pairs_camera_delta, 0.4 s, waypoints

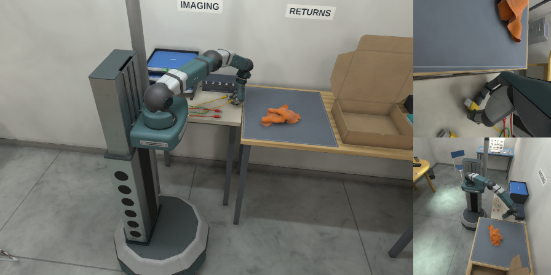R 146 -205 1714, -59 47 66, 30 88 -36, 7, tips 19 20 124, 21 44 117, 6 40 64. Base. Camera 1740, 2 -77 -64

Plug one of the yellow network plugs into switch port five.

position x=+0 y=+4 z=+2 rotation rx=+0.3 ry=-0.4 rz=-0.2 grip=-7 thumb thumb_x=+1 thumb_y=+12 thumb_z=+0 index index_x=-1 index_y=-7 index_z=-1 middle middle_x=+0 middle_y=+1 middle_z=+0 | base forward=-1 left=+0 turn_left=+0.0
